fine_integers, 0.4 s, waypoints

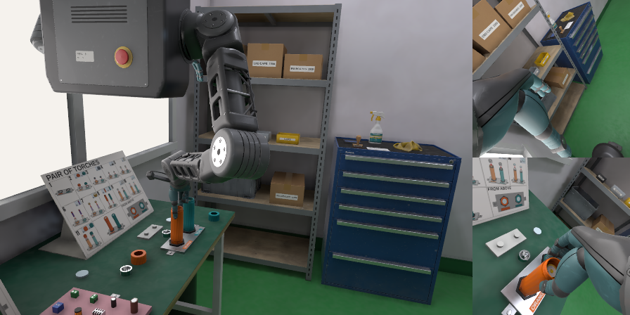R 188 -63 127, 0 1 -100, 96 29 0, 34, tips 15 20 124, 24 69 125, 6 70 125, -10 42 56. L 680 99 589, 0 1 -100, -82 58 0, 96, tips 15 12 123, 21 -106 124, 4 -106 125, -13 -107 122. Base. Camera -742 -505 563, 94 24 -22, 26 -97 4
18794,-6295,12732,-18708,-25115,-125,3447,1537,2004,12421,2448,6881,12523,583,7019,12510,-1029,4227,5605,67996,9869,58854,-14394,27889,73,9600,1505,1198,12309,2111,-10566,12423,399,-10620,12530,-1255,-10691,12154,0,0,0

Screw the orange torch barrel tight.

18846,-6488,12732,-27800,-14685,-35,1980,1918,5374,11311,2184,5228,12019,545,5251,11817,-1027,4231,5597,68026,9867,58789,-14534,27794,69,9600,1503,1197,12309,2112,-10565,12424,399,-10619,12530,-1257,-10691,12154,3,-1,-10
